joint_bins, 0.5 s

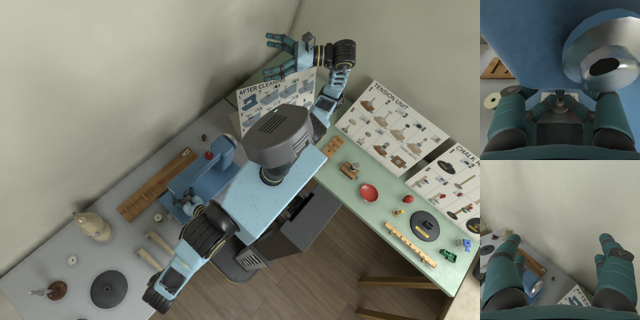R joints 12 61 66 142 -65 89 -79, 303 -266 619, 78 56 -28, 61 -79 10, 112, tips 19 -66 131, 19 66 131, -19 66 131, -19 -66 131. L joints -5 50 -76 124 122 73 9, 309 149 84, 87 0 -49, 0 -100 0, 26, tips 19 21 131, 19 -21 131, -19 -12 132, -19 12 132. Torso joints 811. Base. Camera -2 308 1290, 18 -35 -92, -73 -68 12

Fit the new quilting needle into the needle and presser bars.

128 128 128 128 128 128 128 255 128 128 128 128 128 128 128 128 128 128 128 128 128 127 128 126 127 127 129 59 128 128 128 128 128 128 128 128 128 128 128 128 128 128 128 128
